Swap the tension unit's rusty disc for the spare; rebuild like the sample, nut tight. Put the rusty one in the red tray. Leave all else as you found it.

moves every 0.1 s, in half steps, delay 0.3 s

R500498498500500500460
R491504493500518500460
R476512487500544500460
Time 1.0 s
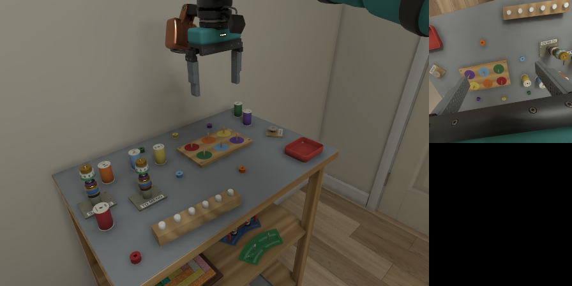C529 R499549402500600500424500435110

R459522480500572500464
R448528475502592500500
R443532472502600500500
R443532472500604500500
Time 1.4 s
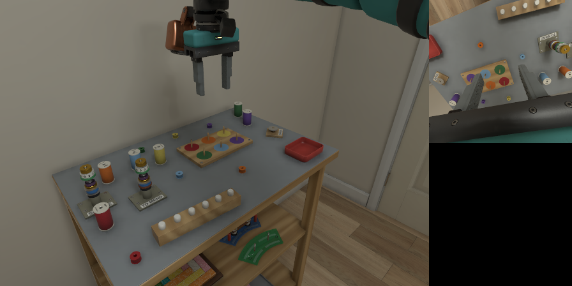C529 R496551401500600500414500449049

R443532472500604502500
R443532472500604502500
R443530472500604500500
R443532472500604500500
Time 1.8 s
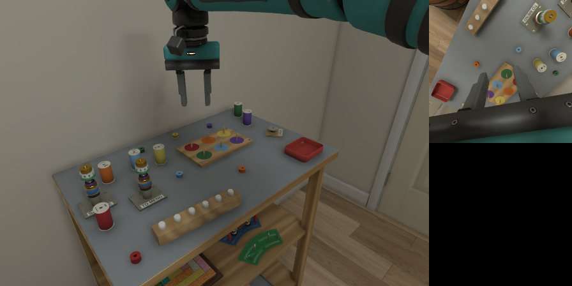C529 R486557397500600500401500512042

R444534474500604500500
R443532472500604502500
R443530472500604502500
R443532472500604500500
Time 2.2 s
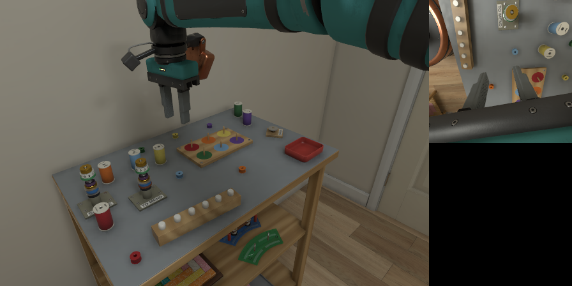C529 R475564392500600500430500571042

R444532474500604500500
R444534474500604500500
R446530476500598502500
R452528477498588502500
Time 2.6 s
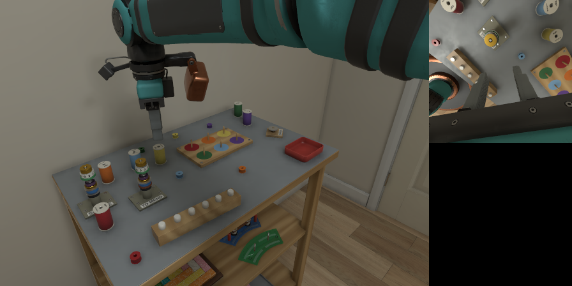C529 R464570387500600500491500600042

R467518483498562502500
R484508490498532500500
R495500497500510500500
hold
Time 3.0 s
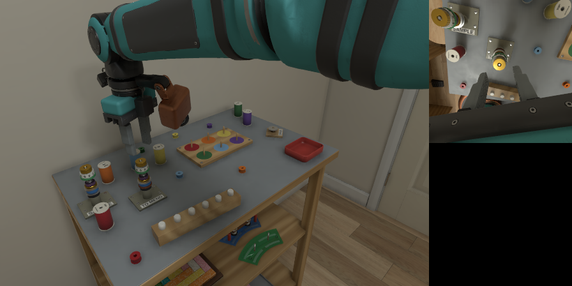C529 R454576383500600500550500587042

R502498500
hold
hold
R502496498
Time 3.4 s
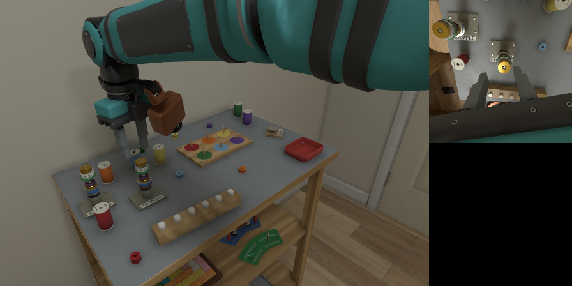C529 R453577382500600500557500582042

R504494497
hold
hold
hold
R505516503
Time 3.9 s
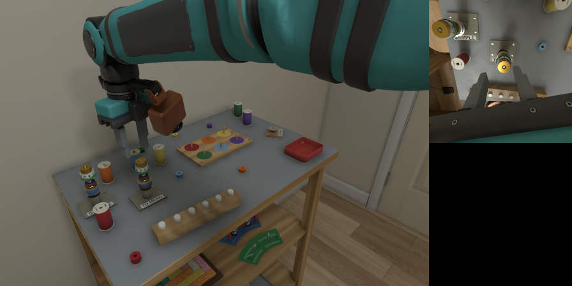C529 R453577382500600500557500582042

R507530507
R507538507
R505530503
R502524500
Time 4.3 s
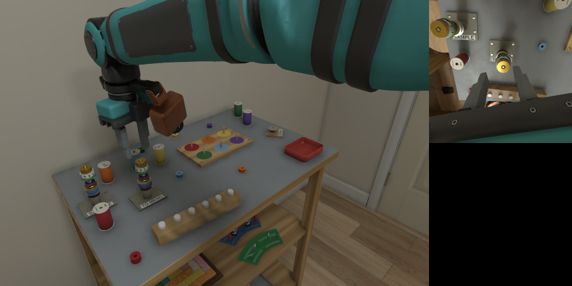C529 R454578382500600500557500582042

R502520500
R500514498
hold
R502500498
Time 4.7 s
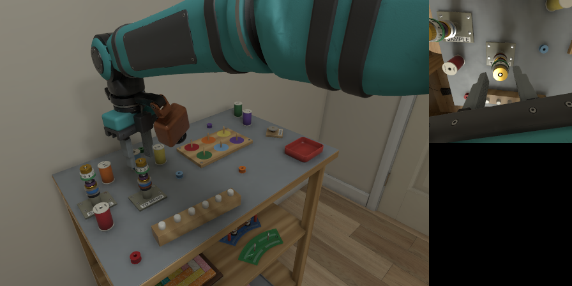C529 R454585383500600500557500582042

hold
R502498500500500500476
hold
hold
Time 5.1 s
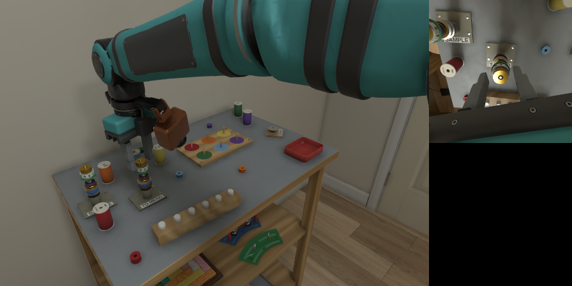C529 R454586383500600500557500582042

hold
hold
hold
R502498500500500500490
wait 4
R502498500500454500500
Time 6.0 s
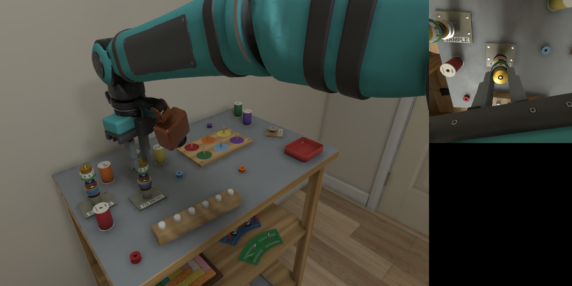C529 R454586383500600500557500582023

R502498500500408500500
R502498500500378500500
R502498500500372500500
R502498500500372500500
R502498500500372500500
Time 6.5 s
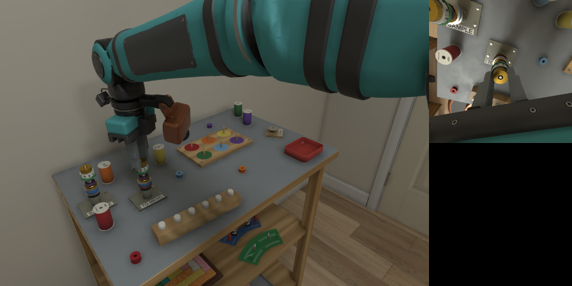C529 R454586383500600500524500597023

R502498500500374500500
R502496500500372500500
R502496500500372500500
R502496500500372500500
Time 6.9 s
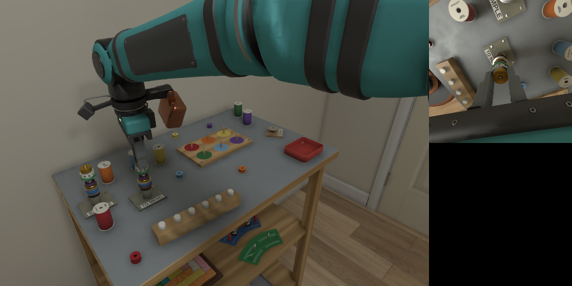C529 R454586383500600500445500583023

R502496500500374500500
R502496500502374500500
R502496500502372500500
R500496500500372500500
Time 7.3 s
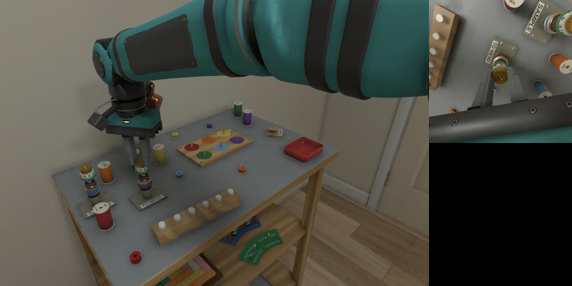C529 R454586383500600500401500516023

R500496500500372500500
R500496500500374500500
R500496500502374500500
R500496500502374500500
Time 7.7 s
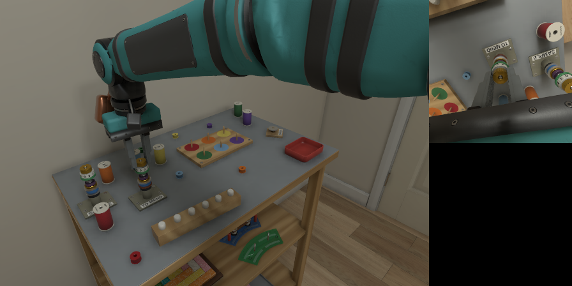C529 R454586383500600500422500438023

R500496500500374500500
R500496500500374500500
R500494500500374500500
R500494500500374500500
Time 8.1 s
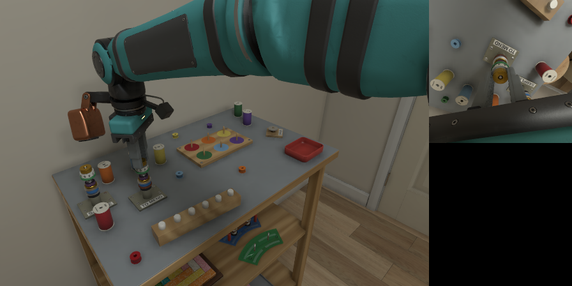C529 R454586383500600500493500400023

R500494500500374500500
R500494500500372500500
R500494500500372500500
R500494498500374500500
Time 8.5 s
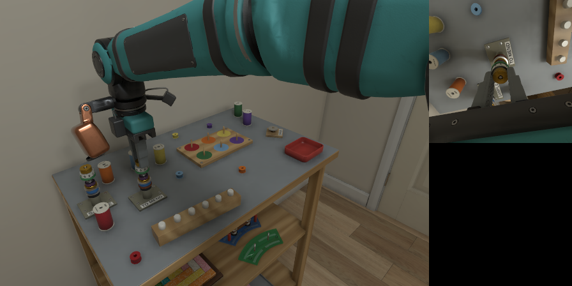C529 R454586383500600500568500427023

R500494498500374500500
R500494498500382500500
R502494500500420500500
R502494500500462500500
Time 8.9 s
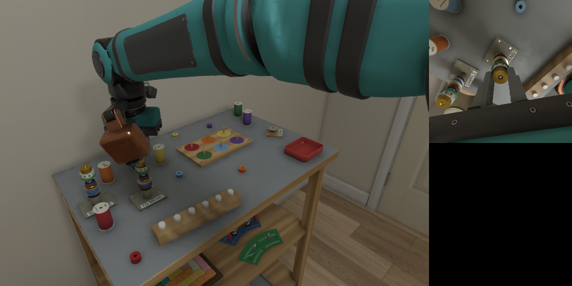C529 R454586383500600500600500501023

hold
hold
hold
R502498498
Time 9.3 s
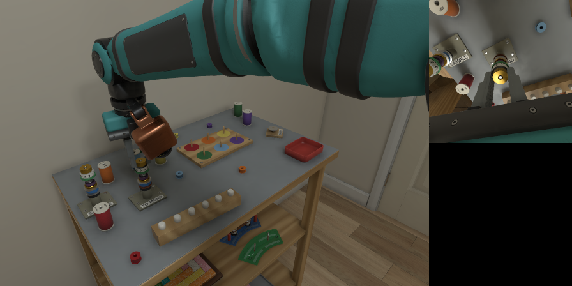C529 R454586383500600500589500546023

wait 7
R502498498500500500511
hold
hold
hold
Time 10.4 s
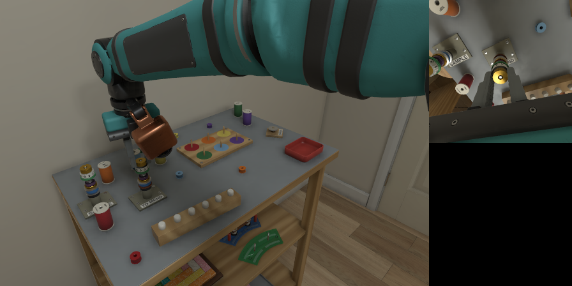C529 R454586383500600500589500546025

R500498500500510500500
R500496500500548502500
R500494500500590502500
R502494498500616500500
R502496498500624500500
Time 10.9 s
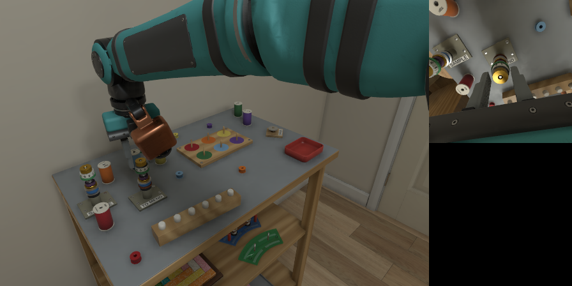C529 R454586383501600500591499542034

R502498500500626500500
R502498500500626502500
R502498500500626502500
R502498498500626500500
